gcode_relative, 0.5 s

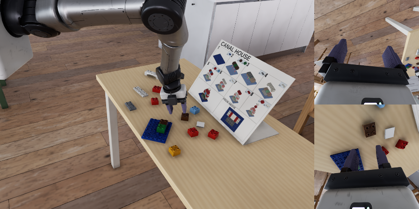R 142 -665 74, 8 -29 -95, -15 -95 27, 46. L 521 177 300, 7 -6 -100, 7 -100 7, 94. Base. Camera -675 -606 640, 83 3 -56, 6 -100 5

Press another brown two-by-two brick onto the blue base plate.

T1 G91 G1 X19.9 Y-16.8 Z-15.7 A-5.0 B-0.9 C1.1 S46.3
